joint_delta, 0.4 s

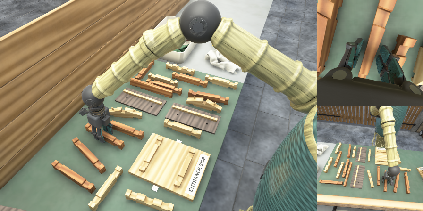R joints 121 -13 21 75 -16 -46 29, 839 99 32, 0 0 -100, 7 -100 0, 46. Torso joints 613. Base. Camera 231 499 880, 42 -57 -70, -81 -59 -1

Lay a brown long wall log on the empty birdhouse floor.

R496499498498499504500500 B500500500
